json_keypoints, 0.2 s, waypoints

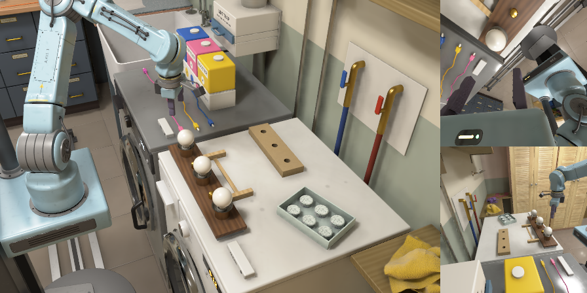R 425 -11 222, 0 -1 -100, -60 -80 1, 72. Base. Camera 134 -1005 883, 32 72 -61, 91 -41 0
{"arm": {"points": [425.7, -9.7, 341.6, 452.8, 26.2, 221.3, 397.5, -47.4, 222.0]}, "base": [0.0, 0.0, 0.000]}

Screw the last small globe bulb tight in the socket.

{"arm": {"points": [425.8, -9.9, 344.2, 452.4, 25.8, 223.6, 397.1, -47.7, 224.8]}, "base": [0.0, -0.1, 0.000]}
